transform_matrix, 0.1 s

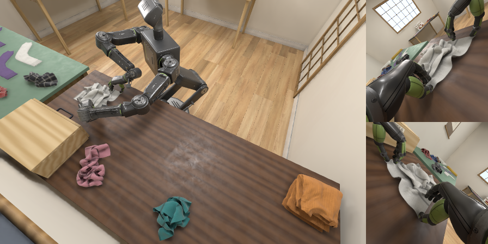R 391 38 23, 27 -16 -95, 81 -49 31, 44, tips 16 19 123, 21 77 125, 4 77 125, -13 78 122, -28 80 109. L 575 139 19, 0 -31 -95, 2 95 -31, 11, tips 15 -34 124, 21 -60 125, 4 -60 126, -13 -55 122, -28 -57 109. Base. Camera 421 985 886, -31 -47 -83, -87 49 5
right matrix: 0.514 0.814 0.270 0.391 0.858 -0.488 -0.162 0.038 0.000 0.315 -0.949 0.023; gripper: 0.044; thumb: 0.016 0.019 0.123; index: 0.021 0.077 0.125; middle: 0.004 0.077 0.125; ring: -0.013 0.078 0.122; little: -0.028 0.080 0.109
left matrix: -1.000 0.015 -0.002 0.575 0.015 0.949 -0.315 0.139 -0.003 -0.315 -0.949 0.019; gripper: 0.011; thumb: 0.015 -0.034 0.124; index: 0.021 -0.060 0.125; middle: 0.004 -0.060 0.126; ring: -0.013 -0.055 0.122; little: -0.028 -0.057 0.109
base: 0.000 0.000 0.000

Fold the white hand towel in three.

right matrix: 0.508 0.818 0.268 0.388 0.861 -0.480 -0.168 0.038 -0.009 0.316 -0.949 0.017; gripper: 0.063; thumb: 0.013 -0.001 0.123
left matrix: -1.000 0.016 -0.002 0.575 0.016 0.949 -0.314 0.139 -0.003 -0.314 -0.950 0.018; gripper: 0.012; thumb: 0.015 -0.032 0.124; index: 0.021 -0.059 0.125; middle: 0.004 -0.059 0.125; ring: -0.013 -0.054 0.122; little: -0.028 -0.056 0.109
